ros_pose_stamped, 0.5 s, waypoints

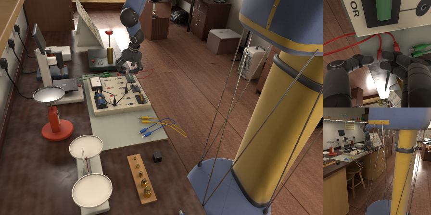R 586 -485 781, 13 -34 -93, 99 -5 16, 16, tips 0 -20 158, 15 19 160, -15 18 160. Base. Camera 733 730 1431, -24 -77 -59, -97 23 9
pose: {position: {x: 0.5855, y: -0.4853, z: 0.7811}, orientation: {x: 0.722, y: 0.666, z: -0.068, w: 0.175}}
gripper: {position: 0.0158}
thumb: {thumb_x: 0.0000, thumb_y: -0.0199, thumb_z: 0.1584}
index: {index_x: 0.0152, index_y: 0.0193, index_z: 0.1603}
middle: {middle_x: -0.0152, middle_y: 0.0177, middle_z: 0.1596}
base: {forward: 0.0000, left: 0.0000, turn_left: 0.000}

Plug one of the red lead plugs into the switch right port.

pose: {position: {x: 0.5724, y: -0.4894, z: 0.7830}, orientation: {x: 0.722, y: 0.666, z: -0.068, w: 0.174}}
gripper: {position: 0.0151}
thumb: {thumb_x: 0.0000, thumb_y: -0.0202, thumb_z: 0.1582}
index: {index_x: 0.0152, index_y: 0.0174, index_z: 0.1605}
middle: {middle_x: -0.0152, middle_y: 0.0179, middle_z: 0.1598}
